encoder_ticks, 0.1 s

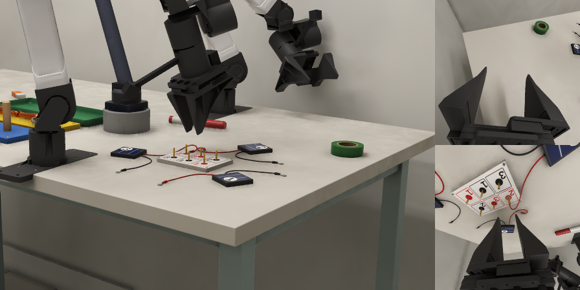R joints 43 -11 129 43 82 -27, 248 -121 58, 15 32 -93, -94 33 -4, 29. L joints -51 -25 154 37 35 102, 301 336 107, 72 -41 -56, -54 -84 -8, 75. Camera 953 -1208 333, -50 83 -23, 85 52 2
2538,1923,3514,2533,2986,1745,29,1470,1765,3795,2469,2449,3204,75

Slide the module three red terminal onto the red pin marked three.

2538,1923,3517,2527,2987,1745,12,1470,1765,3795,2469,2449,3204,75
